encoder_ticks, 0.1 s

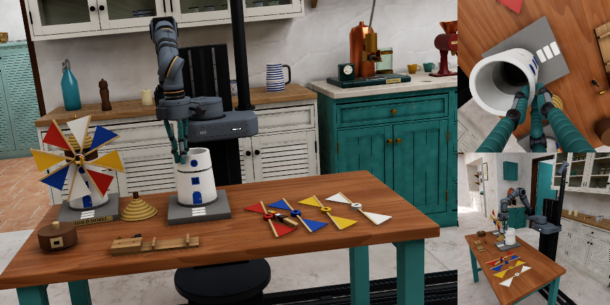R joints 61 -66 23 103 -17 63 63, 488 -108 181, 0 0 -100, 97 24 0, 16. Torso joints 691. Base. Camera 2079 -60 583, -97 6 -24, 9 99 -9
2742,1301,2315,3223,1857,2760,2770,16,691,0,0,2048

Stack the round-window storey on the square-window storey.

2745,1301,2320,3226,1863,2753,2767,9,691,0,0,2048
